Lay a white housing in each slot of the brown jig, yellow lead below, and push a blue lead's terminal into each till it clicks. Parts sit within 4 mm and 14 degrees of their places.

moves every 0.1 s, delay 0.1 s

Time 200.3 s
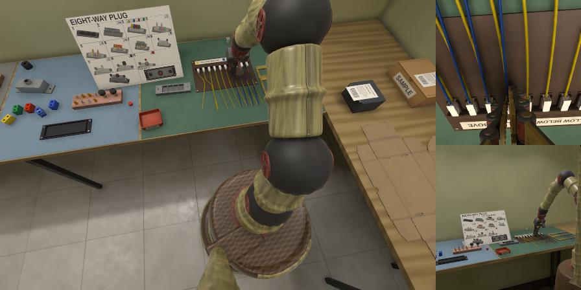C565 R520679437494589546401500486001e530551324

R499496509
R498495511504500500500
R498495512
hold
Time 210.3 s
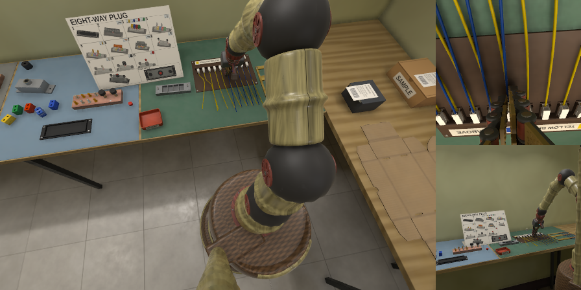C565 R514679431493589546401500485001e528550320

R500498502
hold
hold
hold
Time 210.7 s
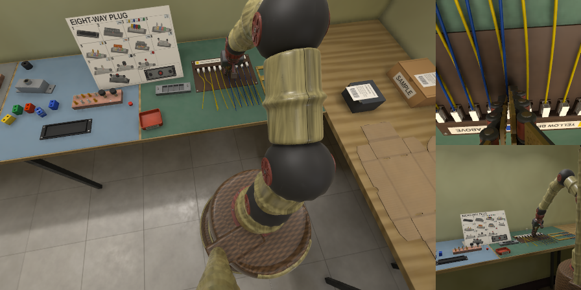C565 R514679432493589546401500485001e528550320

R499498502
R498498506
R498498509
R498498508
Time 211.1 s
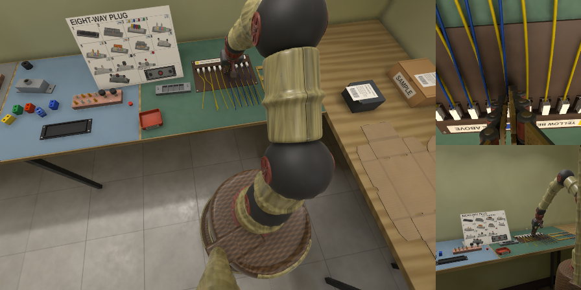C565 R514679434493589546401500485001e528551321

R499497507502500500500
R499497506
R499497507503500500500
R498496510
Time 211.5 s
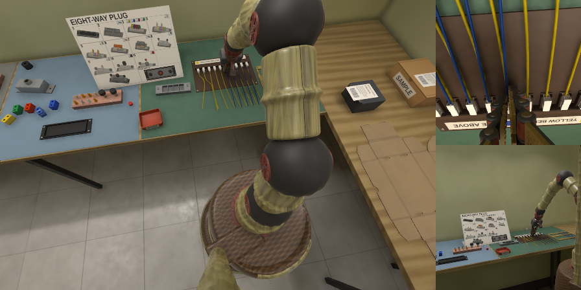C565 R513678437493588546401500485001e528552324

R498495511504500501500
R498495512
R498495512
hold
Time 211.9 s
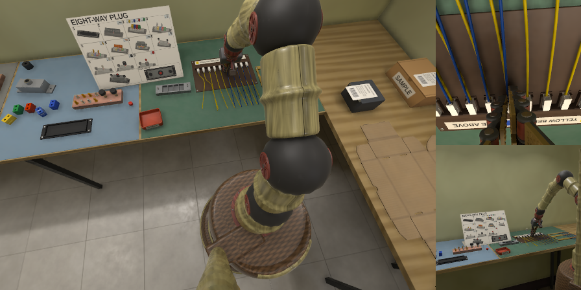C565 R513679438493588546401500485001e527552326

hold
R499496508503500501500
R499497505502500501500
R500498502501500500500
R500498499
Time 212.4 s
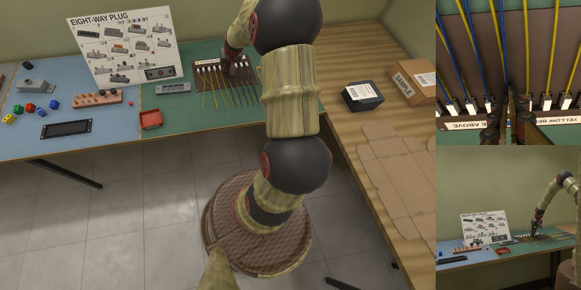C565 R513679438493589546401500486001e527552325

R501499498
R501498497
R501498497500500500500
hold
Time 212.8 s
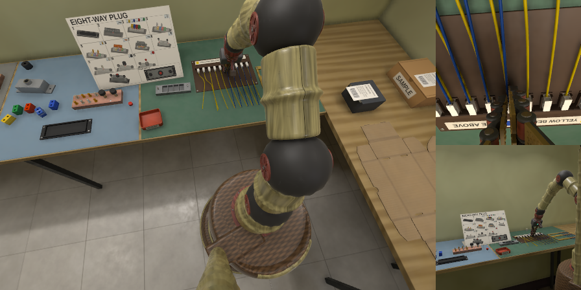C565 R513679436493588547401500485001e528552323

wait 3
R500499498500500500510
R500499498500500500504
hold
R500498498499500500500
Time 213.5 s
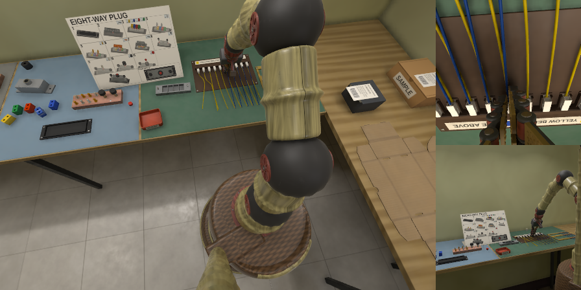C565 R513679436493588547401500486001e528552323

hold
hold
R500493499
R500484499
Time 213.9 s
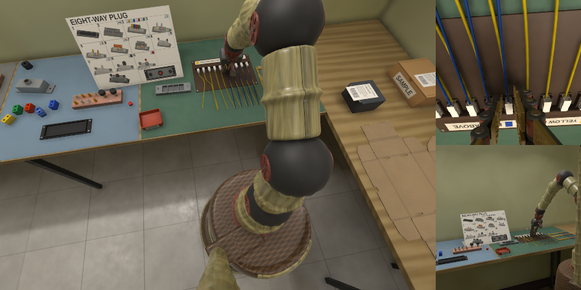C565 R513679436493589546401500486016e528552323

R510477500
R526478501
R542485502
R552495503500499500500
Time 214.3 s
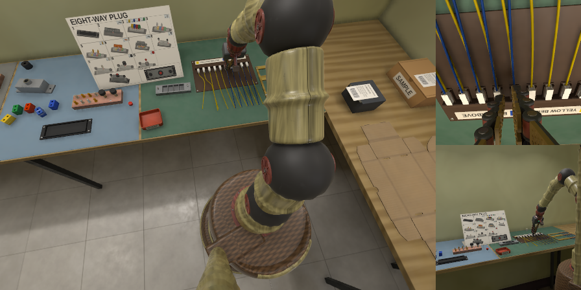C565 R518672436494588546401500486010e530549320

R557501504
R558503503
R558501504
R557501503
